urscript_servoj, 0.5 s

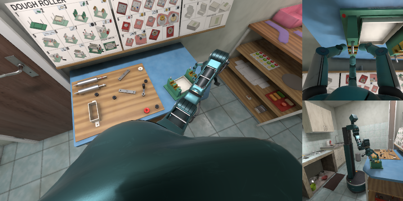R joints 57 46 79 -5 -91 -120, 455 -463 100, 51 11 -85, 25 93 27, 36, tips 0 -27 152, 23 14 153, -22 13 152. Torso joints 596. Base. Camera 91 -22 652, 45 -16 -88, -34 -94 0
servoj([0.9941, 0.8012, 1.3703, -0.0892, -1.5861, -2.0959])
rq_move(193)
set_thumb([0.000, -0.027, 0.152])
set_index([0.023, 0.014, 0.153])
set_middle([-0.022, 0.013, 0.152])
set_torso([0.596])
set_base([0.000, 0.000, 0.0000])

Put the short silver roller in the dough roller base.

servoj([0.8734, 0.7408, 1.6768, -0.1455, -1.8020, -2.1182])
rq_move(145)
set_thumb([0.000, -0.040, 0.153])
set_index([0.035, 0.020, 0.153])
set_middle([-0.035, 0.020, 0.153])
set_base([0.000, 0.000, 0.0004])
